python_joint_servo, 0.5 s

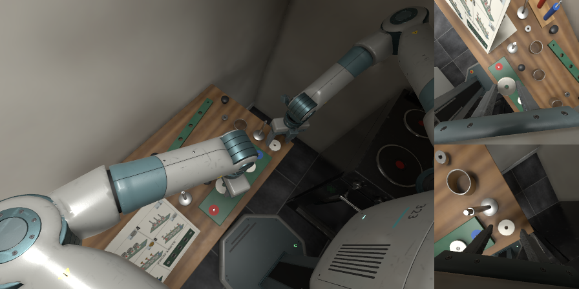R joints 81 55 -124 128 -122 63 -63, 404 -289 46, 0 0 -100, -57 -82 0, 77. L joints 95 22 -107 130 -96 76 -1, 410 50 216, 0 1 -100, 94 -34 -1, 52. Torso joints 900. Base. Camera 333 211 876, 26 -33 -91, -70 -72 6
right.servo_j([1.422, 0.952, -2.157, 2.229, -2.122, 1.093, -1.092])
right.gripper.move(0.077)
left.servo_j([1.667, 0.378, -1.867, 2.275, -1.672, 1.322, -0.026])
left.gripper.move(0.052)
torso.move(0.900)
base.move(0.000, 0.000, 0.000)

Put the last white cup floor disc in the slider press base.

left.servo_j([1.425, 0.296, -2.030, 2.140, -1.982, 1.238, -0.058])
left.gripper.move(0.042)
